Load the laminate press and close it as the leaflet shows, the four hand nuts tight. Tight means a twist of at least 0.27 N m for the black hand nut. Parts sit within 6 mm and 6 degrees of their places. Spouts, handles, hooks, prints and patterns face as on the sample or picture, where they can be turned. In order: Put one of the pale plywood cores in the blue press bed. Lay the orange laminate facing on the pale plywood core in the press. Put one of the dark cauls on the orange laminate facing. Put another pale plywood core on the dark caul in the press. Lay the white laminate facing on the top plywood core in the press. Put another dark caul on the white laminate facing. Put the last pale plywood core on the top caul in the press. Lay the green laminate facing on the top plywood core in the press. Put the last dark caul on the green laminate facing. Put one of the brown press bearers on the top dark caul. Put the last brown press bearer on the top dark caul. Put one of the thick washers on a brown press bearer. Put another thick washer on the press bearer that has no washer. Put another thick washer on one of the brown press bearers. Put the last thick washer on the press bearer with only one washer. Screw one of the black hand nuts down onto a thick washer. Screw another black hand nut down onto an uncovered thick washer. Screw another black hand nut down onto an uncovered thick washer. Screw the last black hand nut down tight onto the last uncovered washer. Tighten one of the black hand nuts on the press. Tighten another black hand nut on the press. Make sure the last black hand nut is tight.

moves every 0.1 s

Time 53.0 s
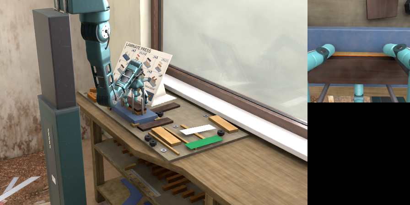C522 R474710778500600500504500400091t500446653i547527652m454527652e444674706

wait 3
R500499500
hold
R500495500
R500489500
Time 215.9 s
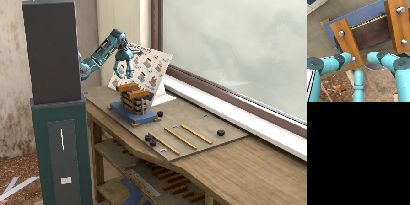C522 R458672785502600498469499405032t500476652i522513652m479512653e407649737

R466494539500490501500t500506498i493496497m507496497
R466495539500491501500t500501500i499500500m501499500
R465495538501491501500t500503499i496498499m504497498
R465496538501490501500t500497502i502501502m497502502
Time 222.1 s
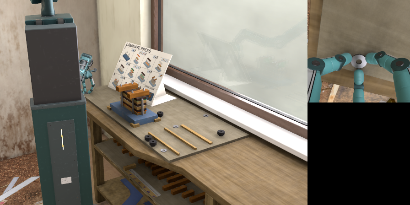C522 R390723861499600500535500406028t500477652i519511652m481511653e388677781

Rt500503500i498499500m502499500
Rt500505500i496498500m504498500
hold
Rt500505500i496498500m504497500
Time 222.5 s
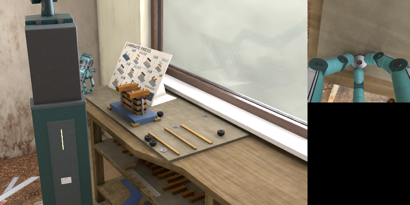C522 R390723861499600500535500406021t500482652i517510652m483510653e388677781

Rt500505500i496498500m504497500
Rt500501500i499500500m501499500
Rt500503498i495497497m505497497
Rt500504497i493496496m507496496
hold
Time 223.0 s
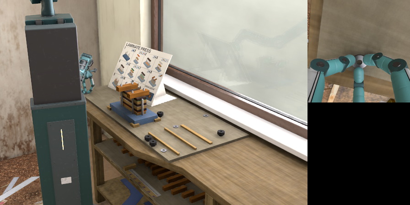C522 R390723861499600500535500406015t500485651i514508651m486508651e388677781

Rt500504498
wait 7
R500500500
R500497499
R500492500
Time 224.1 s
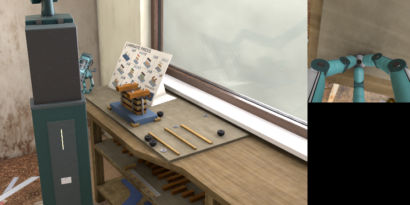C522 R390723861499600499535500406014t500486651i514508651m486508651e388677781

R500489500
R500486500
R499482499
R493470497500499500500
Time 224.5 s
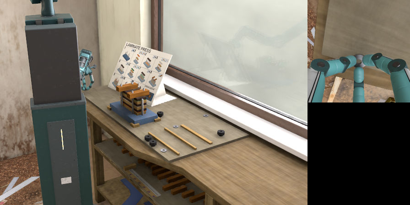C522 R390716861499600500535500406014t500486651i514508651m486508651e388676782

R485460493500497500500
R474459488500494500500
R466463485500493500500
R462470482499492500500
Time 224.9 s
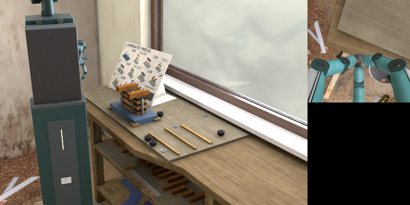C522 R379699856500600500543501410014t500486651i514508651m486508651e384675783

R460474481499491500500
R458477480499491500500
R456479480500491500500
R455481480500491500500
